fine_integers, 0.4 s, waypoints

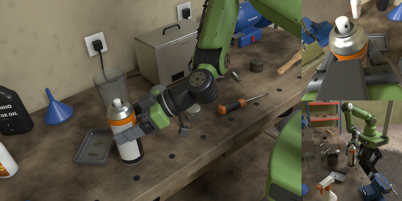R 446 263 150, 65 66 -38, 71 -70 0, 73. Camera 22 515 551, 62 -53 -57, -72 -68 -15
44611,26275,14992,-21267,-8891,-14275,7323

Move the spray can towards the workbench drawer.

44099,28282,11592,-20895,-9225,-14060,7010
